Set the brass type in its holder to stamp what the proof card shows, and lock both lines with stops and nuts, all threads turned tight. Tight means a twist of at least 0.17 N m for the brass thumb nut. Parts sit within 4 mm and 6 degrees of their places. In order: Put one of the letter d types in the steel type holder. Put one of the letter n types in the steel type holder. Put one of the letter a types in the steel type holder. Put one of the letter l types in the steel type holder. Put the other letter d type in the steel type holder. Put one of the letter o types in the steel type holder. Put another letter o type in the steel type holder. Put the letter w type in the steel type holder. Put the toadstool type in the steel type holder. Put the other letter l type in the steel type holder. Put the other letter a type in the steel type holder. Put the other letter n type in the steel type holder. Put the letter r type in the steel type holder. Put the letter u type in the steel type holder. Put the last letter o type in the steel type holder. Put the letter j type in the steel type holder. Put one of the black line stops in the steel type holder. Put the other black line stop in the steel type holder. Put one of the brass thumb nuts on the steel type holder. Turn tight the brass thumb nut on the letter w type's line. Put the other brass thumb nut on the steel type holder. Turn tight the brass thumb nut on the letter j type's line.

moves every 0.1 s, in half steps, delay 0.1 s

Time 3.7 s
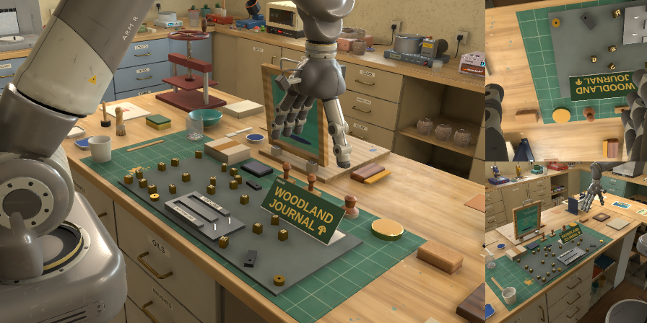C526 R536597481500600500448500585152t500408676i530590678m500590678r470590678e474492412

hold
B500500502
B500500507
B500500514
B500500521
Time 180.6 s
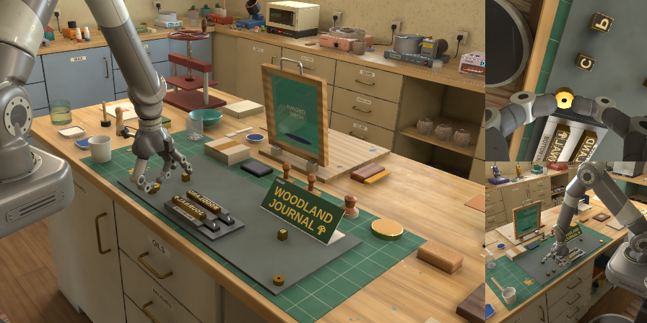C526 R444659549502600505552495585015t500478658i530610669m500516660r470611668e411502514

R605502436500472500500i500494503m500494497r500492505e578504468
R608500432500470500500i500495503r500493504e584504457
R608500430500470500500i500496502r500494503e583508451
R610500432500470500500i500495502e579510451
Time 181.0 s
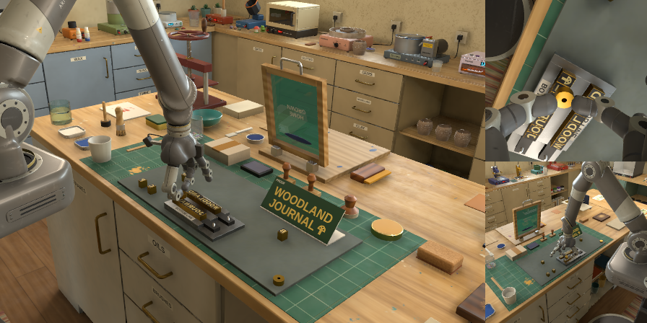C526 R466659535501600504532496595015t500478658i530603673m500516661r470601674e429503505

R608500432500470500500i500497502r500497501e573514450
R595500441500474498500i500497501r500497501
R572502454500480498500i500497501r500496501
R543502474500488500500i500498500
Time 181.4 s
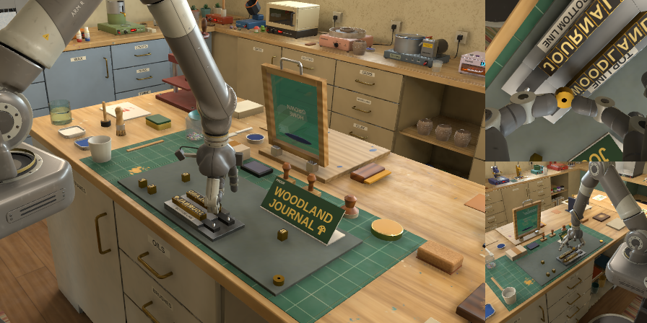C526 R488659521500600505511495599015t500478658i530598675m500516660r470596675e442506495

R517506489i500497501
R504508498500500498500
hold
hold
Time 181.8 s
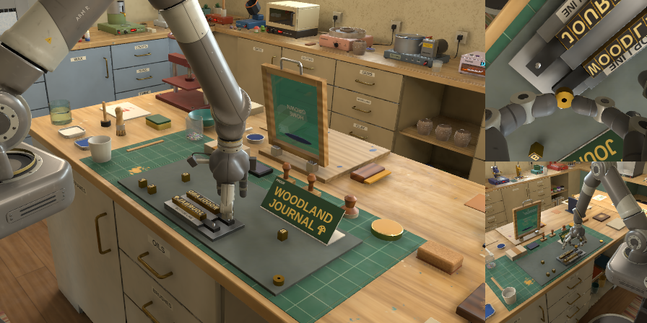C526 R492661518500600505507495600015t500478658i530595676m500516660r470594676e445507494

hold
R498502500500500496500
R496504500500498492500
R496504500
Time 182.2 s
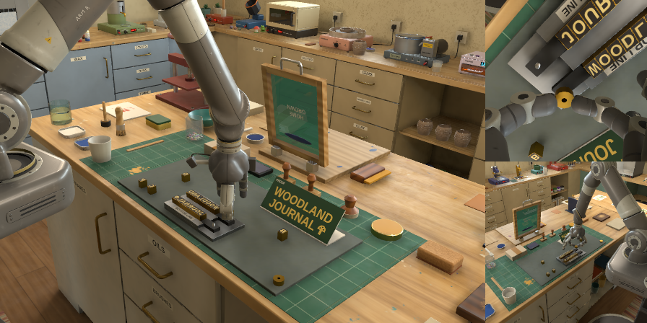C526 R492661518502600504507495600015t500478658i530595676m500516660r470594676e444507495

R500506500
R502508498
R500508500
R498506500
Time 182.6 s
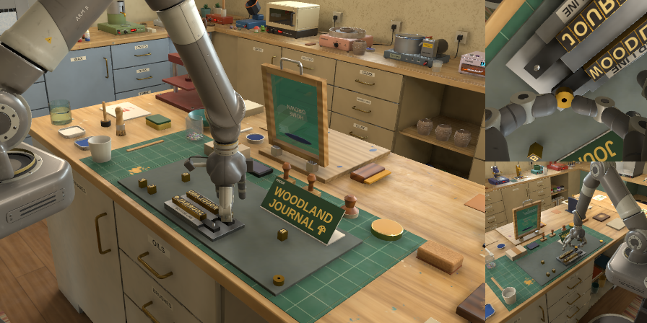C526 R492663518504600504507495600015t500478658i530595676m500516660r470594676e444508495

R500504500500508500500
R500502500500546500500
R502502500500588500500
R502502500498606500500
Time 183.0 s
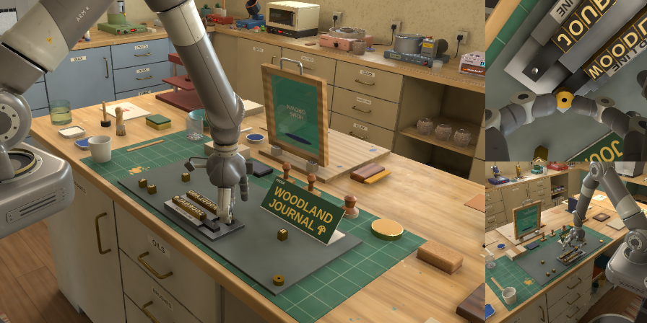C526 R492663518505600504530495595015t500478658i530595676m500516660r470594676e441509500

R502502500498610500500
R502502500500610500500e460522564
R502502500500610500500
R500502500498610500500
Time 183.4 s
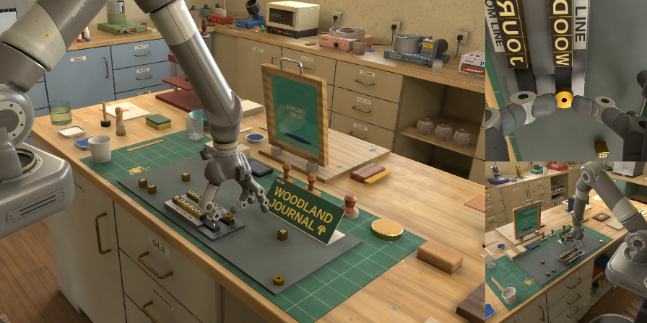C526 R492663518505600499591496541015t500478658i530595676m500516660r470594676e433513513

R500502500498610500500
R500502498500610498500
R500502498500608498500
R500502498498608500500
